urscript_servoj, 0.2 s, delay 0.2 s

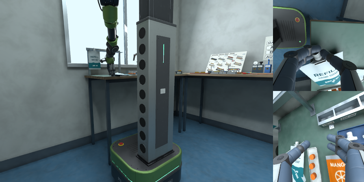R joints 35 -8 91 71 -91 50, 474 -274 978, 57 30 -76, -8 -90 -42, 38, tips 0 -28 145, 12 27 147, -12 27 147. L joints -29 -36 95 -63 -18 -95, 268 145 843, 20 -15 -97, 98 -2 21, 4, tips 0 12 144, 12 -3 142, -12 -17 147. Torso joints 836. Base. Camera -779 665 864, 79 -59 -15, -60 -80 -1
servoj([0.6161, -0.1425, 1.5805, 1.2436, -1.5964, 0.8750]) # right
rq_move(178) # right
set_thumb([0.000, -0.028, 0.145]) # right
set_index([0.012, 0.027, 0.147]) # right
set_middle([-0.012, 0.027, 0.147]) # right
servoj([-0.5071, -0.6290, 1.6596, -1.1033, -0.3095, -1.6613]) # left
rq_move(246) # left
set_thumb([0.000, 0.012, 0.144]) # left
set_index([0.012, -0.003, 0.142]) # left
set_middle([-0.012, -0.017, 0.147]) # left
set_torso([0.836])
set_base([0.000, 0.000, 0.0000])

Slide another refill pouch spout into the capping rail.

rq_move(177) # right
servoj([-0.4729, -0.6283, 1.6507, -1.0951, -0.2668, -1.6949]) # left
rq_move(255) # left
set_thumb([0.000, -0.001, 0.138]) # left
set_index([0.012, -0.002, 0.141]) # left
set_middle([-0.012, 0.003, 0.139]) # left
set_base([0.000, 0.000, 0.0002])
